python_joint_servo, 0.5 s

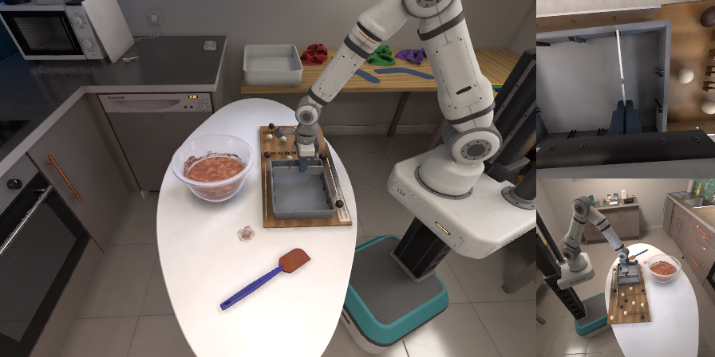R joints 40 30 122 1 28 -17, 398 -279 67, 0 1 -100, -40 -92 -1, 1. Torso joints 532. Base. Camera 818 307 688, -32 -65 -69, -90 43 1
arm.servo_j([0.696, 0.526, 2.127, 0.016, 0.497, -0.302])
arm.gripper.move(0.001)
torso.move(0.532)
base.move(0.000, 0.000, 0.000)

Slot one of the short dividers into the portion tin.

arm.servo_j([0.697, 0.554, 2.129, 0.009, 0.467, -0.298])
arm.gripper.move(0.000)
